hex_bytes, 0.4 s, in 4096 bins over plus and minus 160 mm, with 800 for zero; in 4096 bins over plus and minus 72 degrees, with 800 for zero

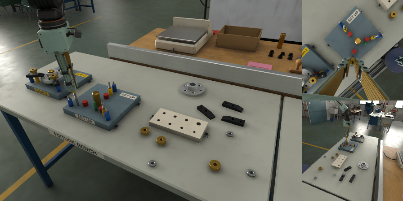R -352 438 751, 0 100 0, 14 0 -99, 17. Base. Camera 579, -3 58 81, 100 5 0

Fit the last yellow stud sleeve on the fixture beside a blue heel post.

80880283C800800800F32800800800
